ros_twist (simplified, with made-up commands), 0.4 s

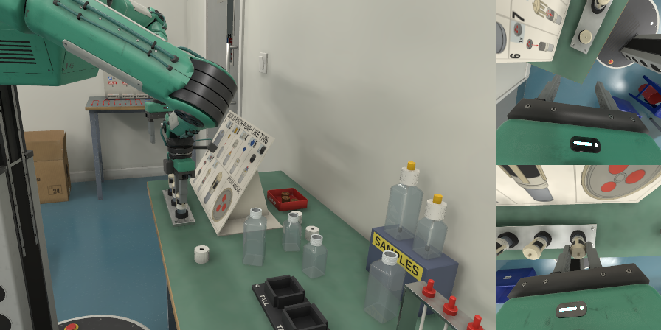R 338 83 852, -1 -1 -100, 43 -90 1, 30. L 254 319 963, 0 -1 -100, -86 -51 0, 70. Base. Camera 480 -916 1280, 5 95 -31, 100 -4 3

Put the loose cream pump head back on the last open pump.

right_twist: {linear: {x: 0.000, y: 0.000, z: 0.000}, angular: {x: 0.00, y: 0.01, z: -0.23}}
right_gripper: {position: 0.000}
left_twist: {linear: {x: -0.001, y: 0.000, z: 0.000}, angular: {x: 0.00, y: 0.00, z: 0.00}}
left_gripper: {position: 0.070}
cmd_vel: {linear: {x: 0.000, y: 0.000}, angular: {z: 0.000}}
